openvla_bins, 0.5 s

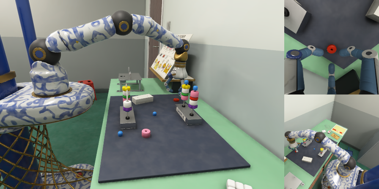R 196 -9 880, -3 94 34, -30 -34 89, 45, tips 0 -31 132, 26 15 132, -26 15 132. Base. Camera 353, 2 -94 -35

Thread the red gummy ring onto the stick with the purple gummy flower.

129 133 131 128 128 128 81 128 128 128 128 128 128 128 128 128 128 128 128
